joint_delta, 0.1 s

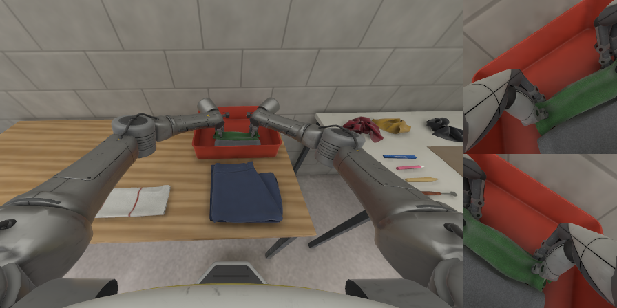R joints 65 27 -69 56 59 -52 47, 827 -120 37, -16 13 -98, 99 6 -16, 7, tips 15 31 135, 25 53 135, 8 55 137, -12 53 132. L joints 73 23 -84 54 66 -46 57, 826 60 37, -16 -13 -98, -99 4 15, 6, tips 15 -32 135, 26 -54 136, 5 -55 137, -11 -54 132. Torso joints 747. Base. Head 0 49. Camera 136 0 643, 66 0 -75, 0 -100 0

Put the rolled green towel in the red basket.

R497506502514506489499493t505540484i494479490m498485492r500494497 L498508502517506490499494t505459483i492521489m500514492r500502499 B500500500
